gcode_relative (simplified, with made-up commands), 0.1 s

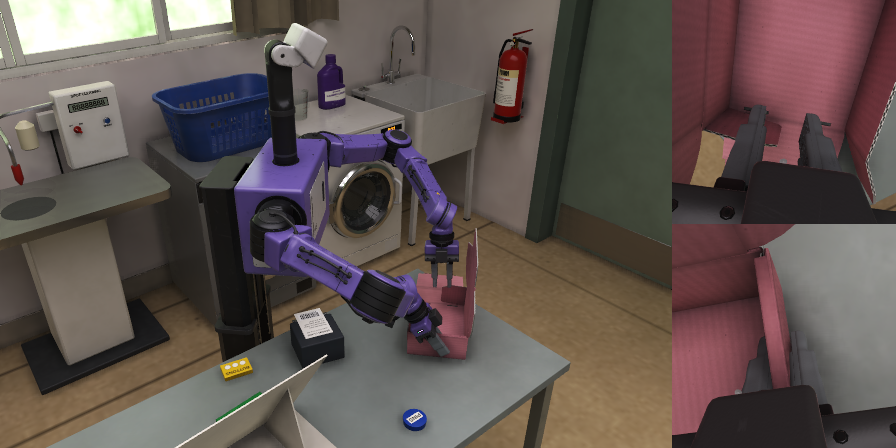R 471 -115 830, 57 -2 -82, -3 -100 1, 13. L 465 89 902, 7 -18 -98, -100 3 -7, 30. Base. Camera 401 -1347 1889, -15 86 -49, 99 15 -3

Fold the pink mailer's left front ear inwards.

T1 G91 G1 X0.0 Y0.0 Z0.0 A0.0 B0.0 C0.0 S4.4
